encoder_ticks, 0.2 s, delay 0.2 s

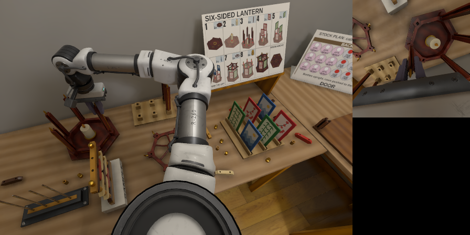R joints 13 95 -89 98 -85 90 -102, 663 308 187, 0 0 -100, -12 99 0, 17. Torso joints 676. Base. Head 0 52. Camera 245 0 680, 62 0 -79, 0 -100 0
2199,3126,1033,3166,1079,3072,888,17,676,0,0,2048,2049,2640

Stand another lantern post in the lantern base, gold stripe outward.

2199,3111,1015,3169,1062,3056,890,0,676,0,0,2048,2048,2639
